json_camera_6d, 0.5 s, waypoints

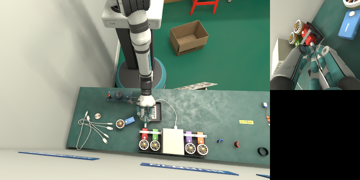R 62 173 818, 0 98 17, 47 -15 87, 0, tips 0 -11 147, 8 -4 148, 5 3 150, -3 4 150, -8 -2 147. Base. Camera 1681, -13 -38 -92
{"arm": {"position": [0.062, 0.173, 0.818], "rotation": [-0.880, -0.080, 0.468, 0.474, -0.154, 0.867], "gripper": 0.000, "thumb": [0.000, -0.011, 0.147], "index": [0.008, -0.004, 0.148], "middle": [0.005, 0.003, 0.150], "ring": [-0.003, 0.004, 0.150], "little": [-0.008, -0.002, 0.147]}, "base": [0.000, 0.000, 0.000]}

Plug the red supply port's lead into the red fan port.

{"arm": {"position": [0.063, 0.183, 0.822], "rotation": [-0.880, -0.080, 0.468, 0.475, -0.154, 0.867], "gripper": 0.004, "thumb": [0.000, 0.000, 0.141], "index": [-0.006, 0.002, 0.139], "middle": [-0.007, -0.010, 0.140], "ring": [0.007, -0.009, 0.140], "little": [0.005, 0.002, 0.138]}, "base": [0.000, 0.000, 0.000]}
